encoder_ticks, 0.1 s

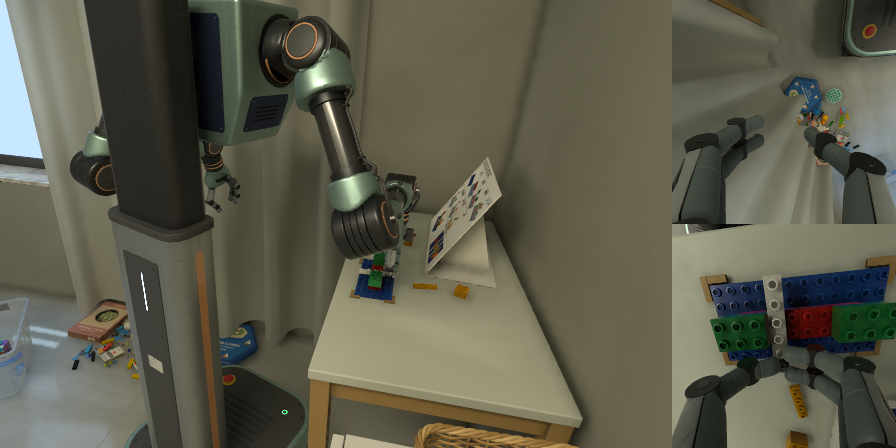R joints -23 31 117 28 -92 -4, 297 -346 37, -2 -1 -100, 95 30 -2, 3, tips 0 -12 130, 12 7 131, -12 8 131. L joints -30 8 130 0 -80 -1, 332 277 74, 34 9 -94, -94 13 -33, 43, tips 0 31 145, 12 -30 147, -12 -30 147. Torso joints 730. Base. Camera -579 -663 569, 80 45 -40, 51 -86 6
1787,2400,3378,2366,1003,2001,3,0,-12,130,12,7,131,-12,8,131,1707,2138,3528,2048,1135,2033,43,0,31,145,12,-30,147,-12,-30,147,730,0,0,2048

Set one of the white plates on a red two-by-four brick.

1787,2400,3374,2366,1007,1999,0,0,-7,127,12,3,129,-12,4,129,1707,2138,3528,2048,1135,2033,43,0,31,145,12,-29,146,-12,-30,146,730,0,0,2048
